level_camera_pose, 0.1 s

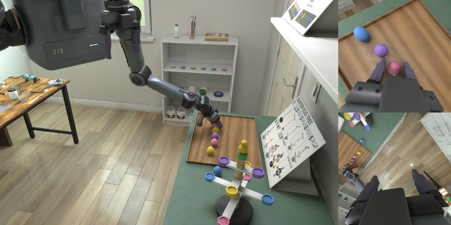R -152 215 802, 0 100 0, -76 0 -65, 94. L 270 783 1278, 48 82 31, 54 0 -84, 50. Base. Camera 816, -1 48 88, 100 1 0
R462554451500600500424500435094 L568696570548582531554500416050 B500500500

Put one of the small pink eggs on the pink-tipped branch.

L568697570548582531554500416050
